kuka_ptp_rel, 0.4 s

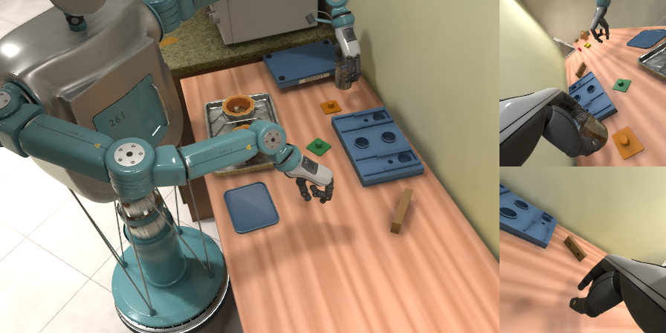R joints 84 -6 -90 54 53 -58 50, 594 100 102, 0 0 -100, 94 34 0, 9, tips 15 30 125, 15 64 126, 6 43 74. L joints 97 84 -105 74 127 -56 -56, 448 536 128, -2 -5 -100, -84 55 -1, 41, tips 17 -16 125, 21 -72 125, 4 -72 126. Torso joints 364. Base. Camera 931 -526 969, -44 53 -72, 82 57 -9

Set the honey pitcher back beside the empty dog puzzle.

R: PTP_REL {A1 -0.01, A2 -0.04, A3 0.01, A4 -0.09, A5 0.02, A6 0.02, A7 -0.05}
R: GRIP(9.3)
L: PTP_REL {A1 -2.53, A2 -5.44, A3 -0.60, A4 -7.43, A5 -2.72, A6 7.67, A7 12.58}
L: GRIP(26.3)
